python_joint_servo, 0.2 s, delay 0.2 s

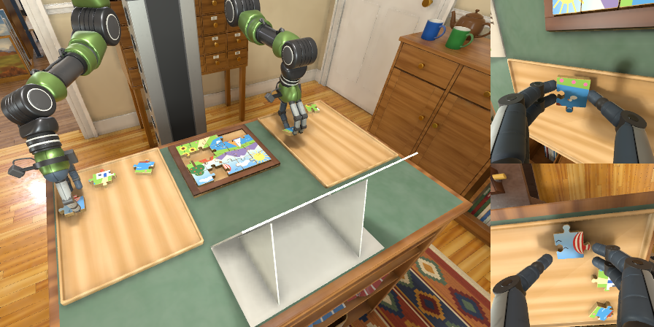R joints 34 0 86 26 -55 137, 454 -433 43, 0 1 -100, -100 1 0, 59, tips 0 -39 145, 12 38 147, -12 38 147. L joints -1 3 88 -1 -109 -1, 488 212 65, 39 -1 -92, -92 4 -39, 44, tips 0 31 145, 12 -30 146, -12 -30 146. Torso joints 759. Base. Camera 1061 -284 585, -64 36 -68, 48 88 2
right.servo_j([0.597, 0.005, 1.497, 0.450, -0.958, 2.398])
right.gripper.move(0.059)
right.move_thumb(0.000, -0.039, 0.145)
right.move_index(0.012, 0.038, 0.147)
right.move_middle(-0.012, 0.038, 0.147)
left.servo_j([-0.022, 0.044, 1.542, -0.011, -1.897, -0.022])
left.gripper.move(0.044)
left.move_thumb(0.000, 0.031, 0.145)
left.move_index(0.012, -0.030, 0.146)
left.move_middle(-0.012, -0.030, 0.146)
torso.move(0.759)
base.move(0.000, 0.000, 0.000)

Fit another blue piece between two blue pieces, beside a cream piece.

right.servo_j([0.605, 0.007, 1.483, 0.428, -0.922, 2.429])
right.move_thumb(0.000, -0.038, 0.145)
right.move_index(0.012, 0.037, 0.147)
right.move_middle(-0.012, 0.037, 0.147)
left.servo_j([-0.342, -0.054, 1.628, -0.377, -1.891, -0.539])
left.gripper.move(0.029)
left.move_thumb(0.000, 0.026, 0.144)
left.move_index(0.012, -0.025, 0.145)
left.move_middle(-0.012, -0.026, 0.145)
